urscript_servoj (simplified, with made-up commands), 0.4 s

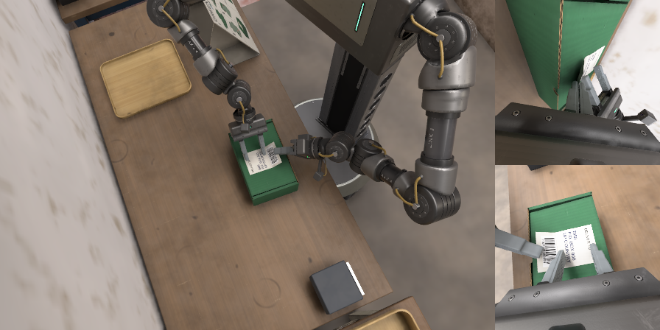R joints 65 21 -114 105 -15 -33 78, 439 21 98, 28 59 -76, 92 -39 3, 47. L joints 42 40 -115 116 34 -29 -35, 379 69 103, 53 -69 -49, 50 -21 84, 0. Torso joints 865. Base. Camera 726 422 1325, -19 -30 -94, -74 66 -6
right: servoj([1.1428, 0.3689, -1.9913, 1.8325, -0.2669, -0.5758, 1.3576])
right: rq_move(147)
left: servoj([0.7298, 0.7058, -2.0154, 2.0283, 0.5897, -0.4994, -0.6186])
left: rq_move(255)
set_torso([0.865])
set_base([0.000, 0.000, 0.0000])

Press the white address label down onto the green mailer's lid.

right: servoj([1.1395, 0.3631, -1.9930, 1.8206, -0.2720, -0.5702, 1.3603])
left: servoj([0.7422, 0.7056, -2.0116, 2.0386, 0.5721, -0.5137, -0.6009])
left: rq_move(218)
set_base([0.000, 0.000, 0.0004])
